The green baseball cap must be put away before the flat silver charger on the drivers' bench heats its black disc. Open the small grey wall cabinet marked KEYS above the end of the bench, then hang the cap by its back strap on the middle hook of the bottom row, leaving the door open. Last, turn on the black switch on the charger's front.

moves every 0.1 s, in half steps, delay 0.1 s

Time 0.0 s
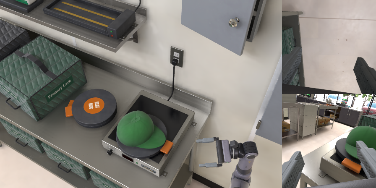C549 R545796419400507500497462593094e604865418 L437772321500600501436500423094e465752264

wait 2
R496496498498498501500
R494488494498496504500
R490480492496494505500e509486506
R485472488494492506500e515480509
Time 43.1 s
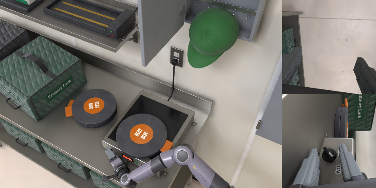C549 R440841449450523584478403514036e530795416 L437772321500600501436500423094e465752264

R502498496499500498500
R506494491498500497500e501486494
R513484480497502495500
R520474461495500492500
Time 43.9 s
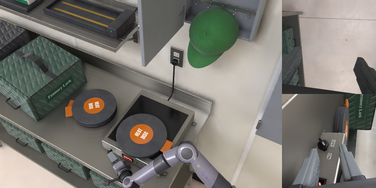C549 R446830437452530583471406517041e534783413 L437772321500600501436500423094e465752264

R517440449500500500504
R513458464
R507478481
R503492493
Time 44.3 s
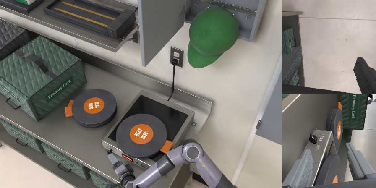C549 R450819427452530582471406518060e537777410 L437772321500600501436500423094e465752264

hold
hold
hold
hold
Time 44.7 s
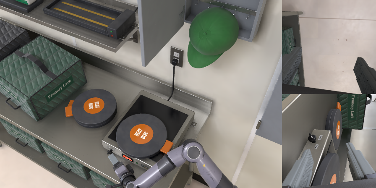C549 R450819427452530583471406518060e537777410 L437772321500600501436500423094e465752264

hold
hold
hold
hold
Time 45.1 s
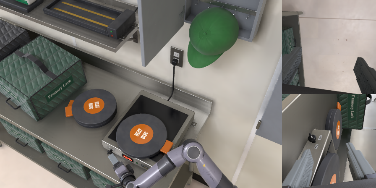C549 R450819427452530583471406518060e537777410 L437772321500600501436500423094e465752264

hold
hold
hold
hold
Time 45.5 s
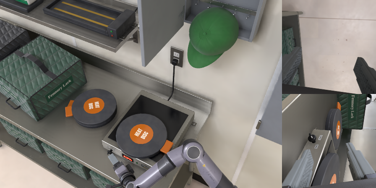C549 R450819427452530583471406518060e537777410 L437772321500600501436500423094e465752264

hold
hold
hold
hold
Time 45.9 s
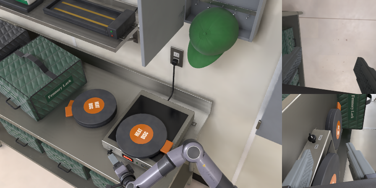C549 R450819427452530583471406518060e537777410 L437772321500600501436500423094e465752264

done
